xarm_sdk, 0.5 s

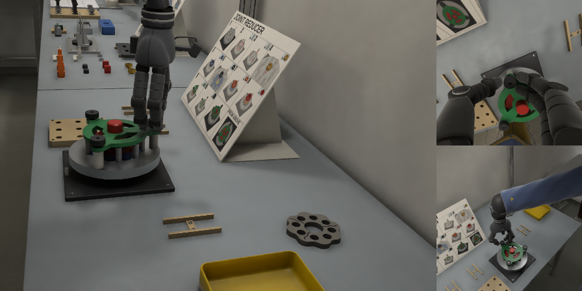R 560 -504 117, -1 0 -100, -70 -72 0, 26, tips 0 -25 176, 15 24 178, -15 24 177. Base. Camera 140 -1259 450, 56 72 -41, 81 -58 8
arm.set_servo_cartesian([559.9, -503.7, 117.2, 179.7, 0.4, -44.1])
arm.set_gripper_position(147)
arm.move_thumb(0.0, -25.0, 176.0)
arm.move_index(15.2, 23.8, 177.8)
arm.move_middle(-15.2, 24.1, 177.4)
base.move(0.0, 0.0, 0.0)

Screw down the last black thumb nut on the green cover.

arm.set_servo_cartesian([558.4, -502.4, 117.8, 180.2, 0.2, 10.6])
arm.set_gripper_position(108)
arm.move_thumb(0.0, -21.0, 176.0)
arm.move_index(15.2, 19.8, 177.8)
arm.move_middle(-15.2, 20.1, 177.4)
base.move(0.0, 0.1, 0.0)
